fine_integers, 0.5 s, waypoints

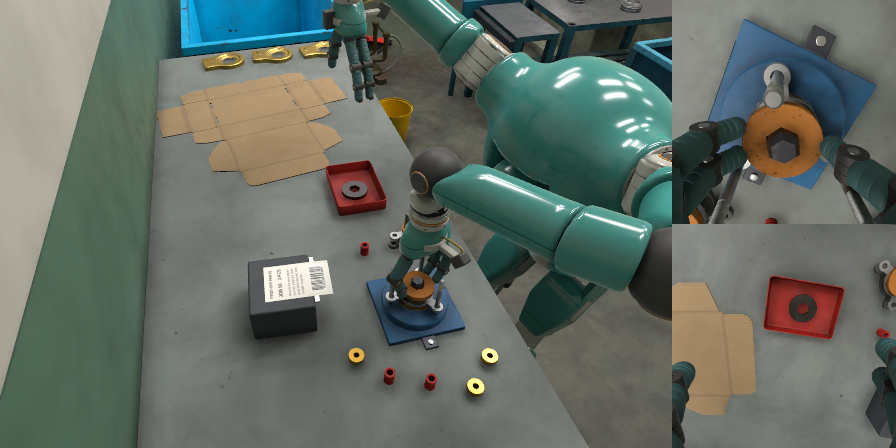R 400 -259 272, 0 0 -100, 0 100 0, 126, tips 0 -75 146, 12 74 147, -12 74 147. L 443 115 72, 1 1 -100, 98 19 1, 52, tips 0 35 145, 12 -35 146, -12 -34 146. Base. Camera 778 530 715, -29 -66 -70, -91 42 -1
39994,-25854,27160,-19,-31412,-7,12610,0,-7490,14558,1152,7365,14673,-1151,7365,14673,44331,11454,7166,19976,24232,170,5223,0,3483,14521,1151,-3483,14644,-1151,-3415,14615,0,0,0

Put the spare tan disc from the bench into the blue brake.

40000,-25873,27169,-20,-31412,-4,12610,0,-7487,14560,1152,7361,14675,-1152,7361,14675,44343,11448,6229,20087,24142,178,3740,0,2844,14451,1151,-2939,14604,-1152,-2975,14580,4,0,6
